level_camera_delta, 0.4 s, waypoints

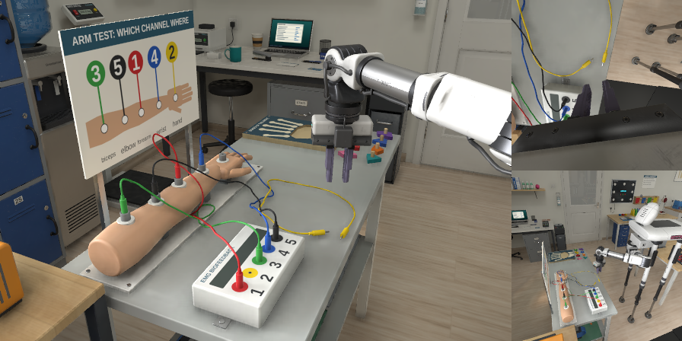R 165 385 802, 0 100 0, 100 0 -5, 22. Base. Camera 540, 0 42 91, 100 0 0

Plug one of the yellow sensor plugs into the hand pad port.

R533532532461541509500 B500500500
